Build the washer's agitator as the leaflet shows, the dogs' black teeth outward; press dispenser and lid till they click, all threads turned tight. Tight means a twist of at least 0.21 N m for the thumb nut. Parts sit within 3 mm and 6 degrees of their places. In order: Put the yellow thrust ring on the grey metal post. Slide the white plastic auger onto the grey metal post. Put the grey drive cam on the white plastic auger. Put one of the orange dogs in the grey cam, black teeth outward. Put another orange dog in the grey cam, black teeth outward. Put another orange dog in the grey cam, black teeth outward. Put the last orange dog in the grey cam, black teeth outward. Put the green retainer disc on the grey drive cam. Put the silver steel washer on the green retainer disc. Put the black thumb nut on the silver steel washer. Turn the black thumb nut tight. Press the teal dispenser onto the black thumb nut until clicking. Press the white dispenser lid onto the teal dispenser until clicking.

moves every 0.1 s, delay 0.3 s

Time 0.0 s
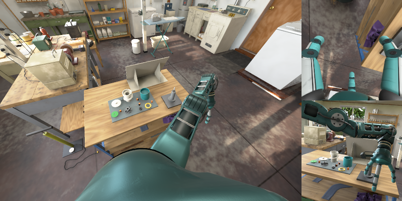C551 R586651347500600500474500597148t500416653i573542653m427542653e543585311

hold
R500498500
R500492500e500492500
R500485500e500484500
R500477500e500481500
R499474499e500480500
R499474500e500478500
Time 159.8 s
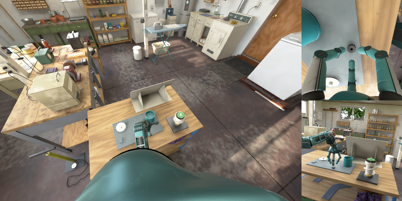C551 R488701330500600500471500404039t500472653i524514652m476514652e494648248

R500506500
hold
hold
Rt500503500i498499500m502499500
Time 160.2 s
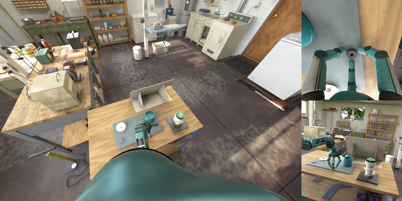C551 R488708330500600500471500404039t500472653i524514652m476514652e494648248

Rt500505500i496498500m504498500
Rt500505500
Rt500505500i496498500m504498500
Rt500505500i496498500m504498500
Rt500505500i496498500m504498500
Rt500501500i499500500m504498500
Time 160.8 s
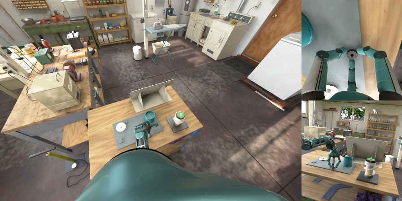C551 R488709330500600500471500404032t500476653i521512652m479512652e494648248

Rt500503498i497498498m503498498
Rt500506497i492496496m507496496
Rt500509496i489494495m509495495
Rt500507498i492495497m507496497
hold
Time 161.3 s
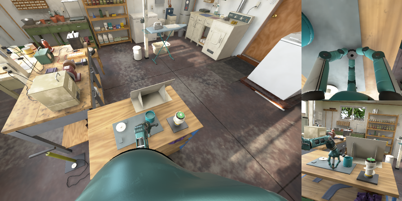C551 R488709330500600500471500404027t500479653i520511653m482511653e494648248

hold
R501490501t500506497
R504479505500502500500
R514469515500505500500
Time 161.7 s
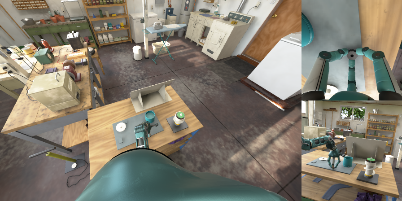C551 R488709330500600500471500404025t500480653i519511652m482510652e494648248

R525465526500508500500
R537463532500510500500
R544462534500512499500
R549462531500514499500t500507497i492495496m508496496
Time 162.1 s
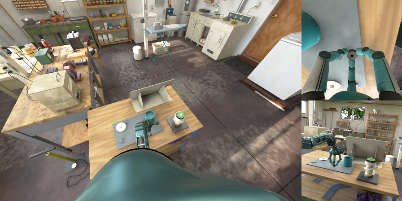C551 R490702333500600500468500405025t500480652i519511652m482510652e494648251

R551462528499514499500i491494496m508495496
R554464523499514500500
R557465519500515500500t500508497i490494495m509495496
R560469515500517500500
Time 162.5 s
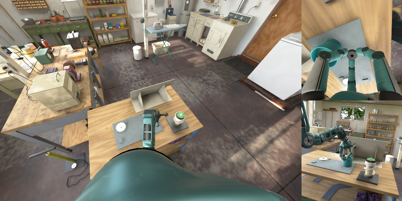C551 R507686345500600500452501412025t500480652i519511652m482510652e496646266

R561472512500518499500
R559479508500518499500
R554485505500517500500i490494495
R545492502500514500500t500509496i489493495m510494495
